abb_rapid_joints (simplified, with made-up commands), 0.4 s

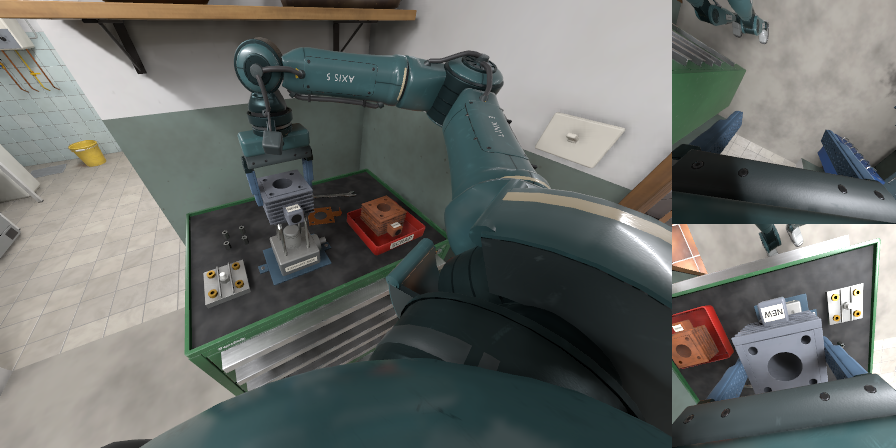R joints 115 56 -101 107 -73 96 -110, 427 -260 209, -1 0 -100, 33 94 0, 92. L joints 1 116 14 106 119 -96 21, 352 415 275, 0 0 -100, 0 100 0, 110. Torso joints 488. Base. Head -46 42. Camera 89 -61 462, 52 -53 -67, -72 -70 0
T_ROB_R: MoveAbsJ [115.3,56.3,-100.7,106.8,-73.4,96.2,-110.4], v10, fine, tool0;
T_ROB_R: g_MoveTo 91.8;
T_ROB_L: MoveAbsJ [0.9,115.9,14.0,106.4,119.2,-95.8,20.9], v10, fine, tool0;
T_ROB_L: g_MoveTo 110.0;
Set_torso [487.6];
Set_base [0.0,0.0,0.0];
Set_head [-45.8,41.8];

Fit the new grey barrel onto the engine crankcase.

T_ROB_R: MoveAbsJ [111.4,57.5,-101.8,109.4,-76.9,92.3,-109.4], v100, fine, tool0;
T_ROB_R: g_MoveTo 81.9;
T_ROB_L: MoveAbsJ [1.4,115.6,13.7,106.6,119.0,-95.9,21.0], v10, fine, tool0;
Set_base [-0.2,-0.1,0.0];
Set_head [-45.7,41.8];
